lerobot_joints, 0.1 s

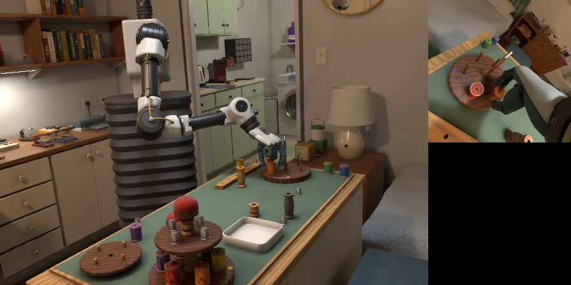R joints -13 29 110 2 -68 49, 388 -393 66, 1 1 -100, 81 -58 0, 37, tips 15 21 125, 24 72 125, 6 72 126, -10 41 65, -22 39 59. Torso joints 446. Base. Camera 17 -1673 479, 13 96 -24, 99 -15 -7
{"j1.pos": -12.7, "j2.pos": 28.7, "j3.pos": 110.2, "j4.pos": 1.6, "j5.pos": -68.4, "j6.pos": 49.4, "grip.pos": 38, "thumb_x.pos": 14.7, "thumb_y.pos": 20.7, "thumb_z.pos": 124.5, "index_x.pos": 23.9, "index_y.pos": 72.4, "index_z.pos": 125.1, "middle_x.pos": 6.1, "middle_y.pos": 72.5, "middle_z.pos": 125.6, "ring_x.pos": -9.6, "ring_y.pos": 40.8, "ring_z.pos": 65.0, "little_x.pos": -21.5, "little_y.pos": 38.7, "little_z.pos": 59.3, "t1.pos": 445.6, "forward.pos": 0.0, "left.pos": 0.0, "turn_left.pos": 0.0}

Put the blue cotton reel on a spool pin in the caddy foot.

{"j1.pos": -12.7, "j2.pos": 30.4, "j3.pos": 112.3, "j4.pos": 2.9, "j5.pos": -70.4, "j6.pos": 50.2, "grip.pos": 38, "thumb_x.pos": 14.8, "thumb_y.pos": 20.4, "thumb_z.pos": 124.1, "index_x.pos": 23.9, "index_y.pos": 72.2, "index_z.pos": 125.0, "middle_x.pos": 6.0, "middle_y.pos": 73.0, "middle_z.pos": 125.1, "ring_x.pos": -9.6, "ring_y.pos": 39.8, "ring_z.pos": 65.7, "little_x.pos": -20.8, "little_y.pos": 38.6, "little_z.pos": 59.8, "t1.pos": 445.6, "forward.pos": 0.0, "left.pos": 0.1, "turn_left.pos": 0.0}
